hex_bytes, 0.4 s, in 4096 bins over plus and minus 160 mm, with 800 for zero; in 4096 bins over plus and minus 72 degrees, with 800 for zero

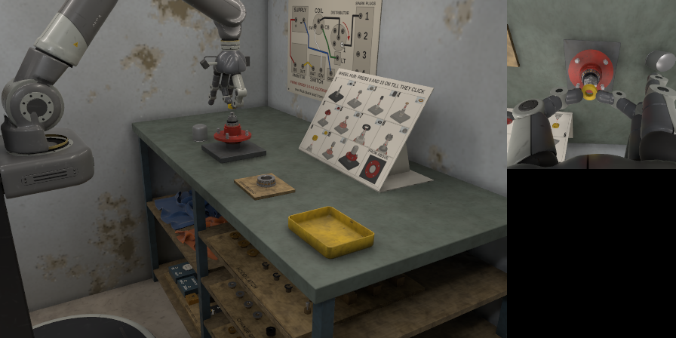R -74 320 1473, 0 100 0, -46 0 89, 20, tips 0 -26 159, 30 104 173, 0 17 160, -30 104 173. Base. Camera 484, 0 35 94, 100 1 0

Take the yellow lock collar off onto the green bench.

83380D7DC800800800F898008008008008247EA8008008008008247EA800800800
